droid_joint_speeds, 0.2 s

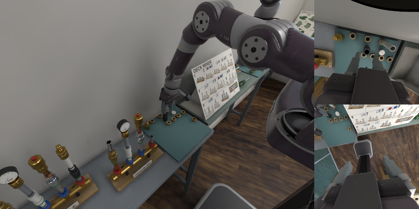R joints -14 -2 24 122 0 35 14, 328 -126 383, 0 0 -100, 0 -100 0, 94. L joints -10 80 -9 85 -6 18 17, 542 107 105, 12 1 -99, 2 -100 -1, 40. Torso joints 942. Base. Camera 124 585 677, 54 -53 -65, -69 -72 1

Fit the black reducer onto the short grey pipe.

[0.00, 0.00, 0.00, 0.00, 0.00, 0.00, -0.01, 0.00, 0.00, 0.07, 0.00, -0.09, 0.08, 0.02, -0.12, 0.57, 0.000, 0.000, 0.000, 0.00]
